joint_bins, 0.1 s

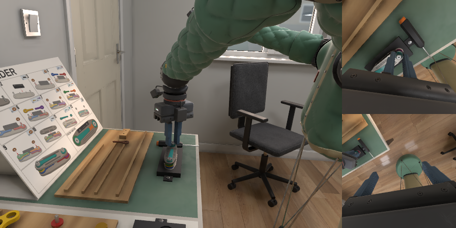R joints 105 22 -79 118 -71 97 -81, 537 84 1114, 0 0 -100, 0 -100 0, 110. L joints -47 119 36 130 95 -66 -160, 578 338 870, 0 0 -100, -63 -78 0, 19. Torso joints 566. Base. Camera 359 993 1190, 31 -89 -32, -94 -34 4

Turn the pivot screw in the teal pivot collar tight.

128 128 128 128 128 128 128 255 128 128 128 128 128 128 163 44 127 128 128 128
